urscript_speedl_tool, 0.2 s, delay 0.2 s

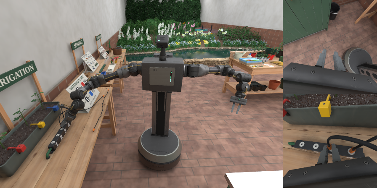R -649 742 880, -68 68 -26, -37 -1 93, 13. L 732 714 953, -34 82 -46, -80 0 60, 24. Base. Camera 831, -1 48 88, 100 3 0

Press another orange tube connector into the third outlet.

speedl(in_tool([-0.021, 0.001, 0.016, 0.00, 0.00, 0.00]), a=5) # right
rq_move(254) # right
speedl(in_tool([0.000, 0.000, 0.000, 0.00, 0.00, 0.00]), a=5) # left
rq_move(199) # left
set_base([0.000, 0.000, 0.00])
